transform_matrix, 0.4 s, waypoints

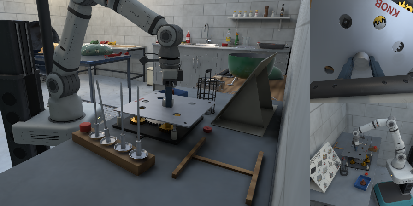R 536 -180 106, 0 0 -100, -10 100 0, 39. Base. Camera 565 -950 356, -9 94 -31, 99 10 1
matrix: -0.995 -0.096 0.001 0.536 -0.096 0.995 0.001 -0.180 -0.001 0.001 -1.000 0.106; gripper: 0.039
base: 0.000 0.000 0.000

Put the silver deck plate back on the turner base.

matrix: -0.995 -0.098 -0.003 0.506 -0.098 0.995 0.004 -0.111 0.003 0.004 -1.000 0.104; gripper: 0.029
